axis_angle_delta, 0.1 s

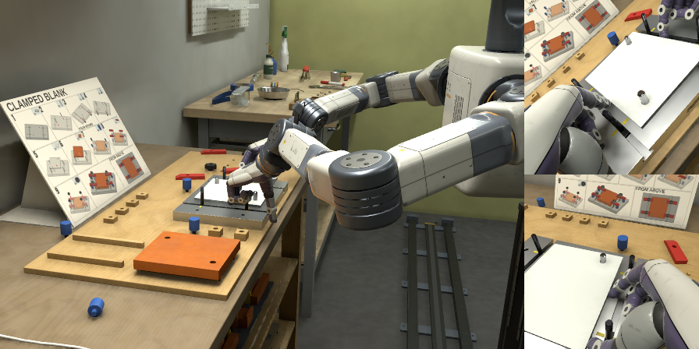R 532 -211 48, 13 57 -81, 98 -18 3, 35, tips 18 13 125, 17 82 126, 6 43 74, -10 40 66, -21 40 59. L 539 -21 42, -1 -18 -98, -83 55 -9, 71, tips 15 11 123, 20 -108 123, 7 -44 74, -10 -40 66, -22 -39 59. Base. Camera 493 1222 494, 2 -96 -29, -100 -3 3

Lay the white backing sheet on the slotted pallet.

right position: 0.0 -0.4 0.0; rotation: -0.48 -0.71 0.51 0.2; gripper: 3.4; thumb: -0.4 -0.1 0.0; index: 0.0 0.0 -0.1; middle: 0.0 0.0 -0.1; ring: 0.0 0.0 0.0; little: 0.0 0.0 -0.1
left position: 0.1 0.3 0.1; rotation: -0.11 -0.20 -0.97 0.3; gripper: 7.1; thumb: 0.1 0.0 0.0; index: -0.1 -0.2 -0.2; ring: 0.0 0.0 0.0; little: 0.0 0.0 0.0
base: 0.0 0.0 0.0
